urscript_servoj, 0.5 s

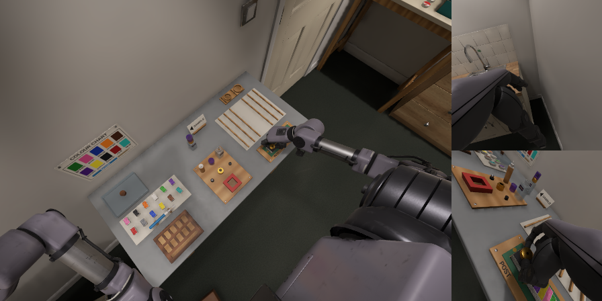R joints -30 42 100 61 -34 -34, 300 -438 30, -1 0 -100, 89 45 0, 10, tips 16 28 108, 22 61 110, 5 45 62, -12 43 56, -28 40 51. L joints 20 -1 105 -47 -100 85, 510 394 335, 40 14 -91, 12 -99 -10, 96, tips 15 12 123, 26 -105 124, 5 -106 125, -16 -106 122, -40 -102 103. Torso joints 730. Base. Camera 200 -39 887, 26 -26 -93, -71 -71 0
servoj([-0.5201, 0.7395, 1.7379, 1.0585, -0.5992, -0.5869]) # right
rq_move(230) # right
set_thumb([0.016, 0.028, 0.108]) # right
set_index([0.022, 0.061, 0.110]) # right
set_middle([0.005, 0.045, 0.062]) # right
set_ring([-0.012, 0.043, 0.056]) # right
set_little([-0.028, 0.040, 0.051]) # right
servoj([0.3462, -0.0131, 1.8270, -0.8118, -1.7471, 1.4916]) # left
rq_move(0) # left
set_thumb([0.015, 0.012, 0.123]) # left
set_index([0.026, -0.105, 0.124]) # left
set_middle([0.005, -0.106, 0.125]) # left
set_ring([-0.016, -0.106, 0.122]) # left
set_little([-0.040, -0.102, 0.103]) # left
set_torso([0.730])
set_base([0.000, 0.000, 0.0000])

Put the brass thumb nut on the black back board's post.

servoj([-0.5385, 0.4266, 1.7430, -0.0954, -0.6645, 0.8079]) # right
rq_move(255) # right
set_thumb([0.018, 0.040, 0.103]) # right
set_index([0.021, 0.050, 0.105]) # right
set_ring([-0.012, 0.042, 0.056]) # right
set_little([-0.027, 0.040, 0.051]) # right
servoj([0.3463, -0.0135, 1.8266, -0.8127, -1.7468, 1.4917]) # left
set_base([0.000, 0.000, -0.0001])
